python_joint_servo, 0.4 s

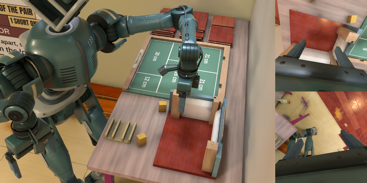R joints 139 79 -114 116 -71 108 -142, 342 -370 239, 0 0 -100, 0 -100 0, 110. L joints 106 37 -93 93 103 -95 -99, 485 164 191, 0 -1 -100, -44 90 -1, 85. Torso joints 340. Base. Camera 958 -643 1012, -50 58 -65, 76 65 0
right.servo_j([2.421, 1.376, -1.983, 2.022, -1.239, 1.886, -2.476])
right.gripper.move(0.110)
left.servo_j([1.848, 0.652, -1.631, 1.615, 1.799, -1.656, -1.721])
left.gripper.move(0.085)
torso.move(0.340)
base.move(0.000, 0.000, 0.000)

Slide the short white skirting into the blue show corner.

right.servo_j([2.422, 1.375, -1.983, 2.022, -1.238, 1.886, -2.476])
left.servo_j([1.848, 0.533, -1.602, 1.552, 1.815, -1.669, -1.660])
